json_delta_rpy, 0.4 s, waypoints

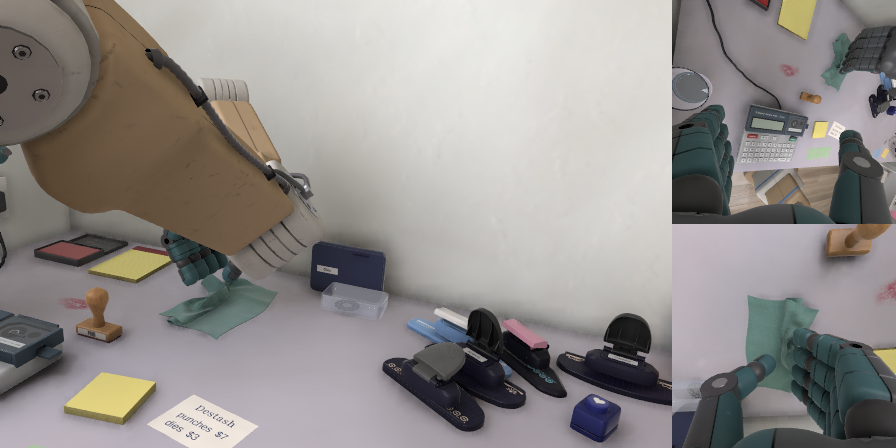R 569 -499 75, 0 1 -100, 74 67 1, 23, tips 0 -26 180, 43 23 184, 14 23 184, -14 23 184, -43 23 184. L 598 -119 235, -15 -40 -90, -40 -81 42, 156, tips 0 97 180, 43 -93 183, 14 -93 183, -14 -93 183, -43 -93 183. Camera -293 -282 426, 86 -43 -29, -43 -90 7

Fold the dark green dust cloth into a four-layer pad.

{"right": {"position": {"x": 0.8, "y": 0.7, "z": 1.3}, "rotation": {"roll": -0.2, "pitch": -0.3, "yaw": 13.8}, "grip": 0.08, "thumb": {"thumb_x": 0.0, "thumb_y": 5.0, "thumb_z": 0.0}, "index": {"index_x": 0.0, "index_y": -5.2, "index_z": 0.0}, "middle": {"middle_x": 0.0, "middle_y": -5.2, "middle_z": 0.0}, "ring": {"ring_x": 0.0, "ring_y": -5.2, "ring_z": 0.0}, "little": {"little_x": 0.0, "little_y": -5.2, "little_z": 0.0}}, "left": {"position": {"x": -0.2, "y": -0.3, "z": 0.2}}}
